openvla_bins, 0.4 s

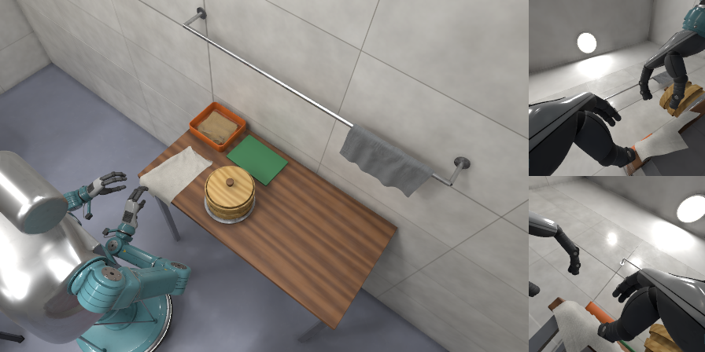R -484 79 1453, 27 -50 82, 20 -81 -55, 53, tips 15 13 125, 22 80 126, 4 81 126. L -584 28 1502, 87 -15 47, -31 57 76, 53, tips 15 -13 124, 21 -81 126, 4 -81 126. Base. Camera 1372, 6 -50 -87

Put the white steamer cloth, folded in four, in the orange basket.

146 96 135 89 111 121 137 128 128 128 128 128 128 128 128 128 128 128 128 128 128 128 142 128 128 128 128 128 128 128 128 128 128 128 128
